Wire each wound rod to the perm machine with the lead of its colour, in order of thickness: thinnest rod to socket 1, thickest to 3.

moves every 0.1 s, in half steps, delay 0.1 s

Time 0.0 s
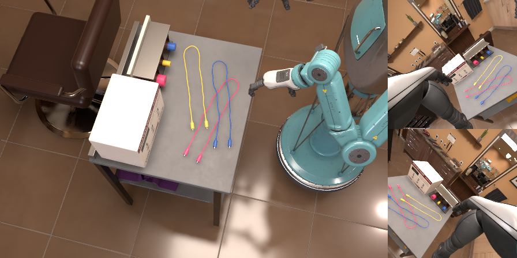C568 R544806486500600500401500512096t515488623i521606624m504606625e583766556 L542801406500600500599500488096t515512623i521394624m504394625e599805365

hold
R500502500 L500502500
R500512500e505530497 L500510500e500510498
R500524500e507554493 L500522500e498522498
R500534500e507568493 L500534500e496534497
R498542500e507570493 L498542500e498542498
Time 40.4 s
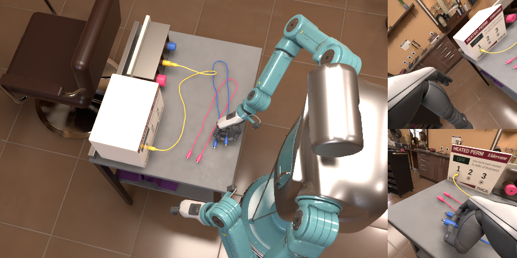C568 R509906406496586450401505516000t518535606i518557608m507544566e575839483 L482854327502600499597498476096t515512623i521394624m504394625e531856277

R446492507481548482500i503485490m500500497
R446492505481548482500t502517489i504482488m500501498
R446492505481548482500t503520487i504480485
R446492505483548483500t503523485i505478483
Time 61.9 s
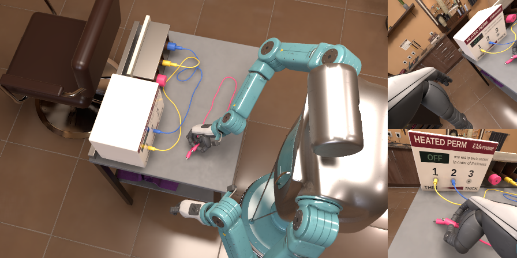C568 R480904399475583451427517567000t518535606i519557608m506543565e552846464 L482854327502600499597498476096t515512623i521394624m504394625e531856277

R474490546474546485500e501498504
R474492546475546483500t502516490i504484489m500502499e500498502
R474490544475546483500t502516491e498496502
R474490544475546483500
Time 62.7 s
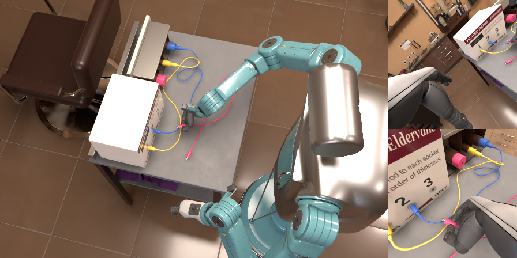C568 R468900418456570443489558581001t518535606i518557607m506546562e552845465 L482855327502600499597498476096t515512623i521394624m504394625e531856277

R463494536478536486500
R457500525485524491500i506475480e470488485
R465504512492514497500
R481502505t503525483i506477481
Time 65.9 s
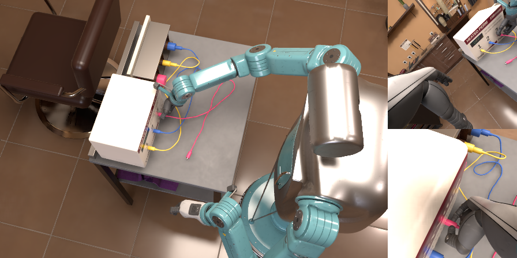C568 R449899428447566446520571568003t515534606i518559608m506545562e539840455 L482854327502600499597498476096t515512623i521394624m504394625e531856277

Rt500497500i500502500
Rt501493501i499508500m500499504
Rt502492502i499507500m500499506
Rt502495501
R507492505t502500500i500501500m500500506
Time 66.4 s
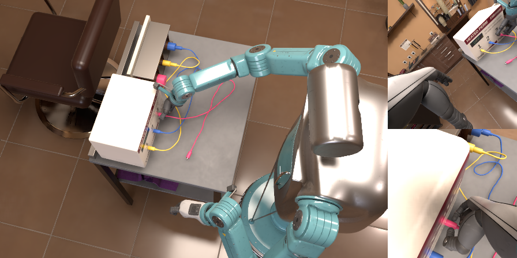C568 R449899429447566446520571568012t515528606i518565608m506544565e539840455 L482855327502600499597498476096t515512623i521394624m504394625e531857277

R522478516502498500500m500500506
R536470513507488505500
R548474492514472511500m500499503e538500549
R554482473522460514500
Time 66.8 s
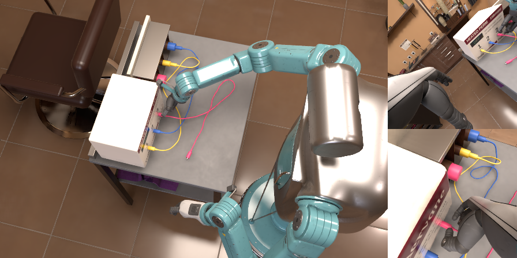C568 R453895431448566446517570570013t517527606i518566607m506544573e543840460 L482855327502600499597498476096t515512623i521394624m504394625e531857277

R553488463524456514500
R552490458524456514500m500500501
R552490458522456514500
R550492460522456514500
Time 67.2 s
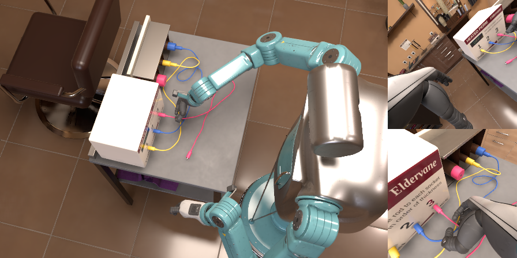C568 R464892424457571444487557581012t517528606i518566608m506543574e550841468 L482855327502600499597498476096t515512623i521394624m504394625e531856277

R541494463524456516500e517494519
R533500465524456516500
R524506466522456514500
R516510468522458514500
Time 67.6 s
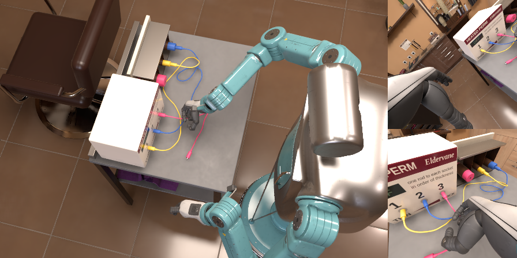C568 R474891416467576444455539580012t517528606i518566608m506543574e554840472 L482854327502600499597498476096t515512623i521394624m504394625e531856277

R510514469524458516500
R507516471524456516500
R505516470524456514500e492494499
R501520470524458514500e489494496
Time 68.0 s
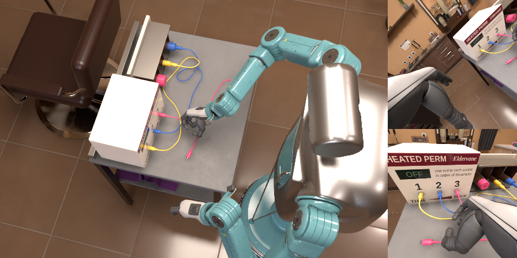C568 R477894409475582449428520567012t517528606i518566608m506543574e555841472 L482855327502600499597498476096t515512623i521394624m504394625e531856277

R500528467522458516500e487500492
R501536470518464513500
R498536475513476508500
R497530483506488503500
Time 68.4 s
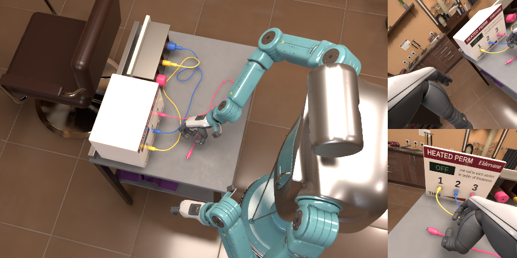C568 R477900403480588456410502544012t517528606i518566608m506543574e552841470 L482855327502600499597498476096t515512623i521394624m504394625e531857277

hold
R500504498500500500500
hold
hold
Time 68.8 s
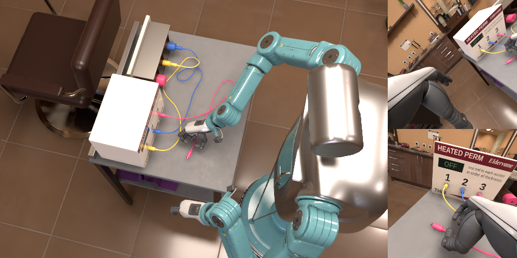C568 R477904401482588457408500539012t517528606i518566608m506543574e551842468 L482854327502600499597498476096t515512623i521394624m504394625e531857277

R493514484500502500500
R487530469
R486538467500502500500
R488536476t500503500i500497500
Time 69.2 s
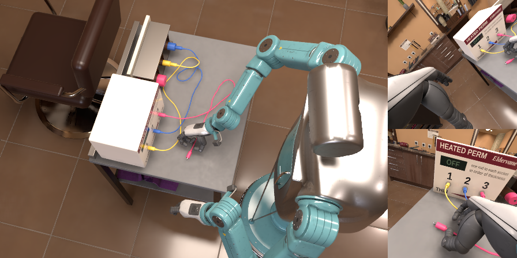C568 R476907398481588457408500540012t517528606i518566608m506543574e550845464 L482855327502600499597498476096t515512623i521394624m504394625e531857277

R494526489t500505500i500495500
R498516498
Ri500495500
Rt500502500i501495500
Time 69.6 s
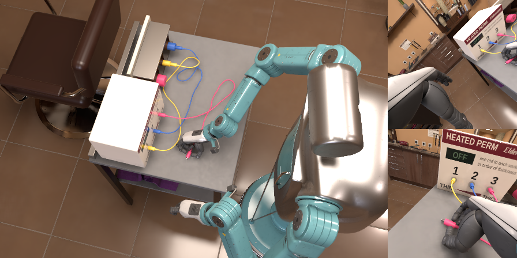C568 R474913395481588457409500541007t518531606i518562608m506543574e550848459 L482854327502600499597498476096t515512623i521394624m504394625e531857277

Ri501495500
Ri500498500
Rt501508496i502491495m500500498
Rt502519489i504483488m500500497
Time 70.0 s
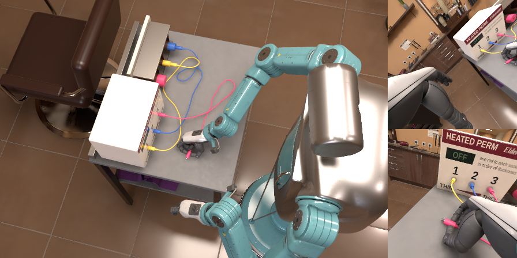C568 R474913395481588457409500541003t518532606i519558608m506543574e550848459 L482855327502600499597498476096t515512623i521394624m504394625e531857277

Rt503526482i505477481
Rt503523485i505479484m500500497
Rt503522487i505479486m500500497
Rt502518490i504482489m500500497
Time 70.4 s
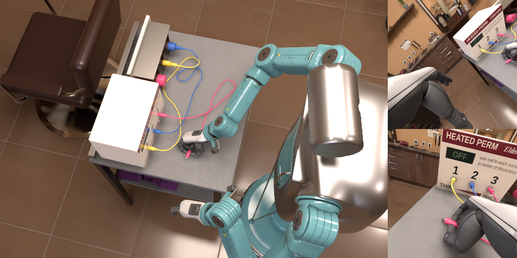C568 R474913395481588457409500541000t518535605i519557606m506544571e550848459 L482855327502600499597498476096t515512623i521394624m504394625e531857277

Rt501514493i503485492m500500497
R500500500t501518490i504481489m500500497
R500480502500502500500t502521487i505479486m500500497
R499456508498506500500t503523484i506477483m500500497e495480519
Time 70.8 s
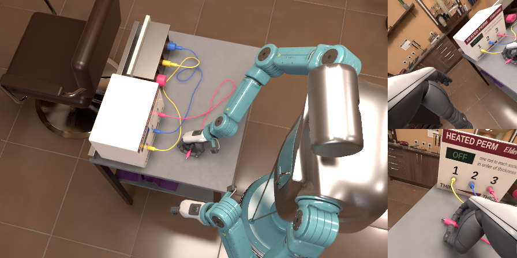C568 R474913395481588458409500541000t518535605i519557607m507544568e550848459 L482854327502600499597498476096t515512623i521394624m504394625e531857277

R496440534496518497500t503521487i505479485m500500497e499474530
R497436560495534495500t502517490i504483489m500500497e506476536
R496434579493546493500t501513493i503486492m500500497
R495436584492550490500t501514492i503485491m500501498
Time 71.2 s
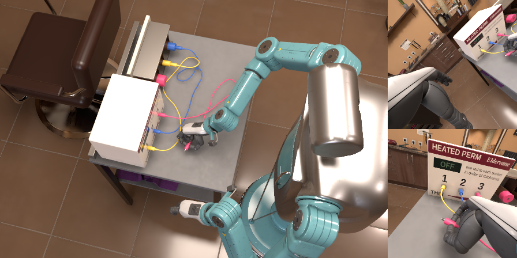C568 R474902401477588458415502553000t518535606i519557607m507544564e550844465 L482855327502600499597498476096t515512623i521394624m504394625e531856277

R494442588492552490500t502517490i504483489
R496450589492554490500t502520488i504480486m500501500e506480523
R496464589494554491500t503522485i505478483e503482519
R494478590494554491500t503525483i506476481e502488513
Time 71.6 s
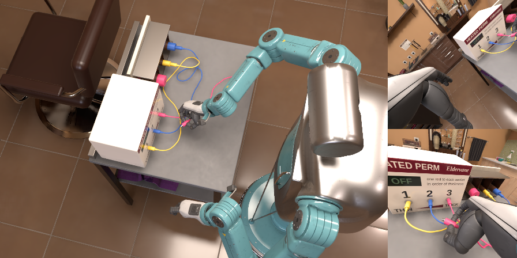C568 R472890420468587463441511580001t518535606i519557608m507545562e552840471 L482854327502600499597498476096t515512623i521394624m504394625e531856277

R492498590494554491500e503496507
R494512590492554490500t503521486i505479484m500501499e502500502
R494526588491552492500t502518489i504482488m500501498e500504498
R494536588493552493500t501514492i503485491e497506493
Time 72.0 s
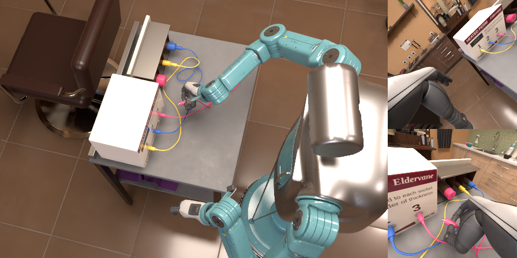C568 R471888439461588472477520595001t518535606i519557607m507545562e553838473 L482855327502600499597498476096t515512623i521394624m504394625e531856277

R491542588494552491500t501511494i503488493
R487542583494550491500t501513493i503486492m500500501
R477534561495536495500i503486491
R469522535498518498500t502516490i504484489
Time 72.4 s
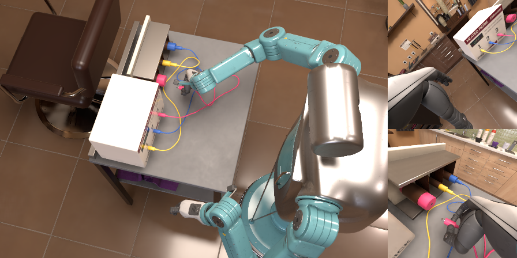C568 R469896458458589483515525596002t518535606i518557608m507546560e551840471 L482855327502600499597498476096t515512623i521394624m504394625e531856277

R475512514t502519488i504482487m500499501
Rt503521487i505479485
Rt502518489i504482487
Rt501515492i503485491m500501499
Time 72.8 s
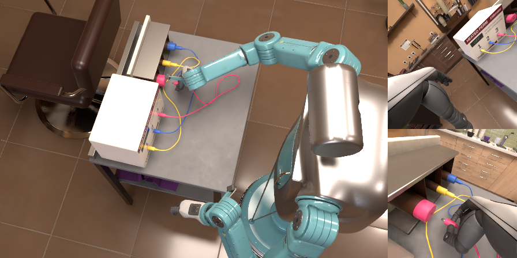C568 R464900463458590485523526594001t518535606i519557607m507545562e547840467 L481855327502600499597498476096t515512623i521394624m504394625e531856277

Rt501512494i503488493
R496500501500502500500m500501500
R487500502500504500500m500500501
R479500502500504502500
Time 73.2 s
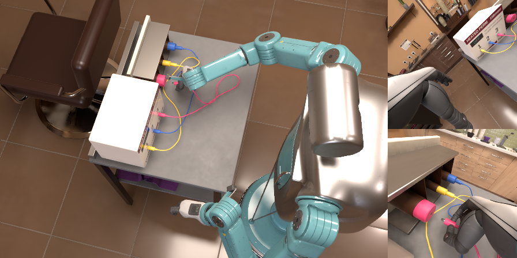C568 R464900463458590486523526594002t518534606i518557608m507546561e547840467 L482855327502600499597498476096t515512623i521394624m504394625e531856277

R477500502500504502500
R479500504
R483498505
R487500504
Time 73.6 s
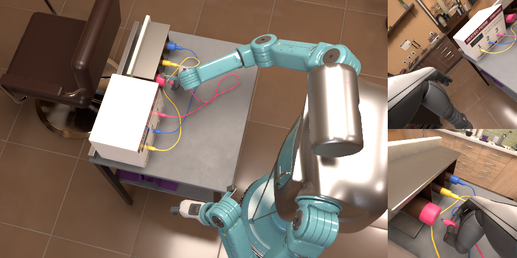C568 R460900464457589487525526593002t518534606i518557608m507546562e544839464 L482855327502600499597498476096t515512623i521394624m504394625e531856277

R487500502
R487500502
R489498502
R489498502t502515491i503485490
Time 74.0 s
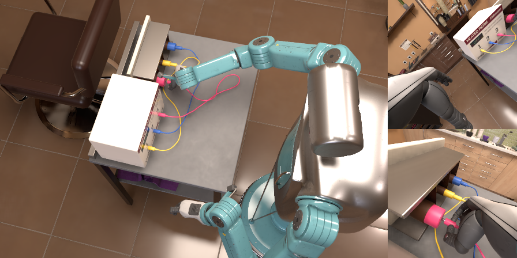C568 R457900464457589487525526593002t518534606i519557608m507546562e541838462 L482855327502600499597498476096t515512623i521394624m504394625e531856277

R487498502t503518490i504483488
R484500501t503520488i504480486
R482498501t504523486i505478484
R481496503t505525483i506477482
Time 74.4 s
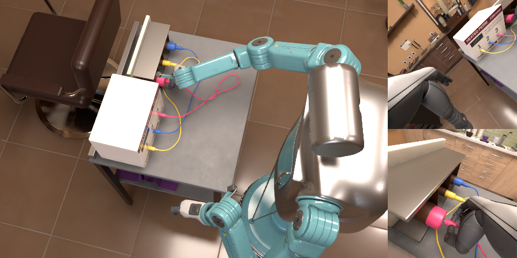C568 R456900465457589487526526593001t516535606i519557607m507546562e540838461 L482854327502600499597498476096t515512623i521394624m504394625e531856277

R482496501t505526482i506476480
R482496501
R482496501502500502500
hold
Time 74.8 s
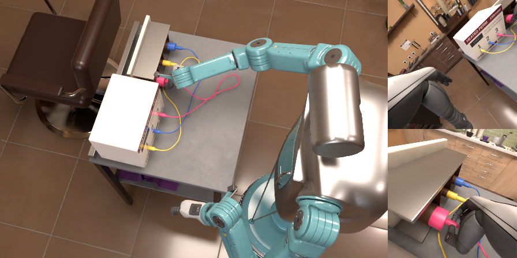C568 R455900465457589487526526593001t516535605i519557607m507546562e539837459 L482854326502600499597498476096t515512623i521394624m504394625e531856277

hold
R493498503t505521487i505479485
R501500504t502509496i502491496
R501500504t500499500i500499500
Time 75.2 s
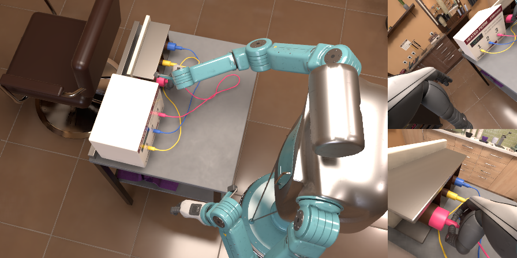C568 R454900465456589488526526593001t515536605i519557607m507546562e539837459 L482854326502600499597498476096t515512623i521394624m504394625e531856277

Ri500501500
Rt499498499i499501499
R500502502t500498499i500502499
Rt500495500i499505499m500500501
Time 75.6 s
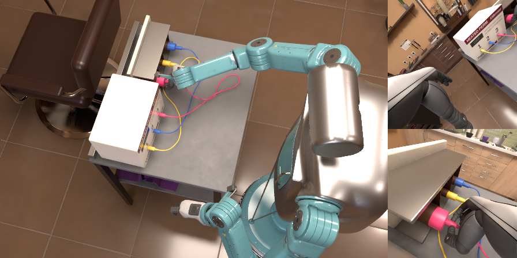C568 R454899465456589488525526593004t515534606i518559608m507546562e540838460 L482855326502600499597498476096t515512623i521394624m504394625e531856277

Rt501493501i499508500m500499505
Rt502493501i499506500m500499506
R502496500t502498501m500498508
R509480504m500499507e507490519
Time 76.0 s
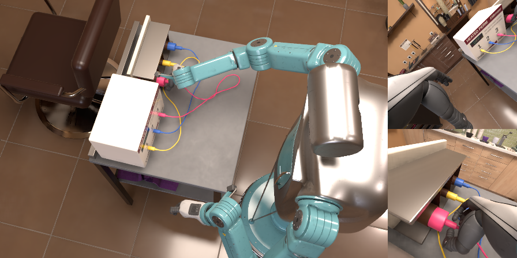C568 R455900465456589488526526593013t516527606i517566607m507545566e540838460 L482855327502600499597498476096t515512623i521394624m504394625e531856277

R519462507t501502500
R534446502m500500503
R550438495t500497500i500503501
R557436488500500500500t499491501i499509500
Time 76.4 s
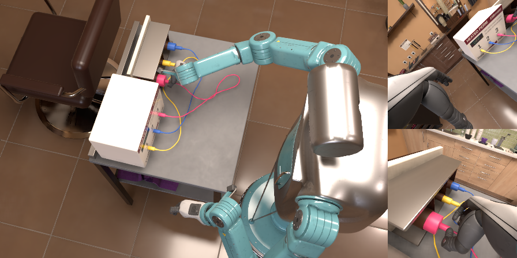C568 R459892466456589488526526593013t517527606i517566607m507544573e543836466 L482855327502600499597498476096t515512623i521394624m504394625e531856277

R557440486t498486504i498514504
R547452488t497484511i498517512
R534468492t499485515i499516517m500500501
R517484495t501489513
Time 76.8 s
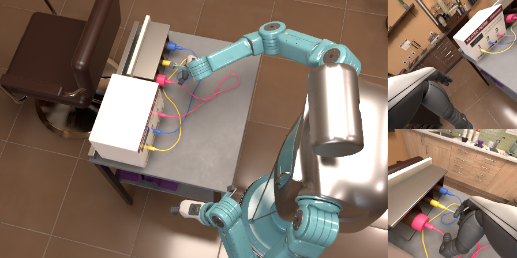C568 R470880464456589488525525593032t516515611i515580613m507544574e551835475 L482855327502600499597498476096t515512623i521394624m504394625e531856277

R505494497t503494508i500504506
Rt501498503
Rt499499501
hold
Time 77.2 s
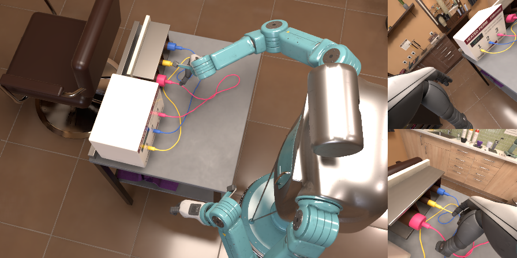C568 R472878463456589488526525593048t517504624i515591625m507544575e552834476 L482855327502600499597498476096t515512623i521394624m504394625e531856277

hold
hold
hold
hold
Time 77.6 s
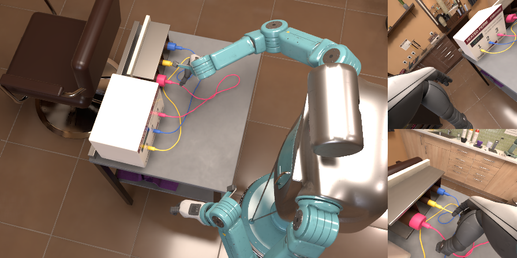C568 R472878463456589488526526593049t515503624i515591626m507544575e552834475 L482855327502600499597498476096t515512623i521394624m504394625e531856277

hold
hold
hold
hold
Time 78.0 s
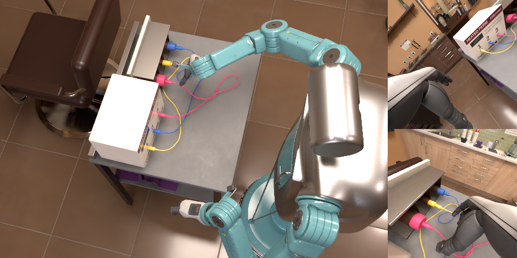C568 R472878463456589488526526593049t515503624i515591626m507544575e552834475 L482855327502600499597498476096t515512623i521394624m504394625e531856277

done
